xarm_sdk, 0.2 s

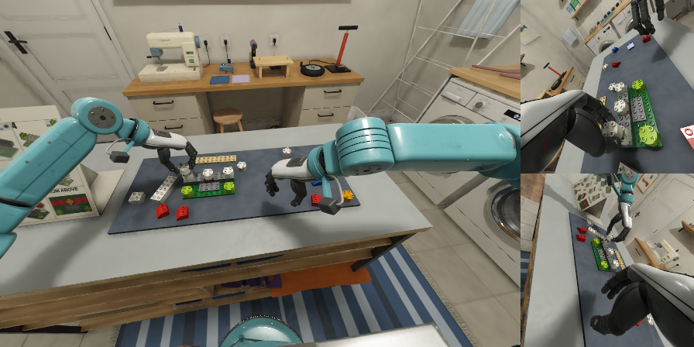R 411 -99 960, 0 0 -100, 71 70 0, 43, tips 15 18 124, 23 76 126, 6 75 125. L 561 177 946, 0 0 -100, -51 86 0, 24, tips 15 -27 124, 24 -66 125, 7 -67 125. Base. Head -7 47. Camera 165 -9 1317, 68 -8 -73, -12 -99 0
right.set_servo_cartesian([410.7, -98.7, 960.1, 180.0, 0.2, 134.5])
right.set_gripper_position(378)
right.move_thumb(14.9, 17.8, 123.9)
right.move_index(23.5, 75.6, 125.7)
right.move_middle(5.9, 75.4, 125.2)
left.set_servo_cartesian([561.4, 177.1, 946.4, 179.8, -0.2, -149.1])
left.set_gripper_position(211)
left.move_thumb(14.9, -27.4, 124.2)
left.move_index(24.3, -65.8, 125.5)
left.move_middle(6.5, -66.7, 124.7)
base.move(0.0, 0.0, 0.0)
head.move(-6.9, 47.1)

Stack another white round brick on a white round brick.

right.move_thumb(15.1, 17.6, 124.0)
right.move_middle(5.8, 75.3, 125.2)
left.set_servo_cartesian([560.9, 176.6, 944.1, 179.9, -0.1, -149.6])
left.set_gripper_position(79)
left.move_thumb(16.9, -44.4, 119.2)
left.move_index(22.4, -56.3, 122.6)
left.move_middle(6.4, -59.1, 122.2)
head.move(-6.7, 47.1)
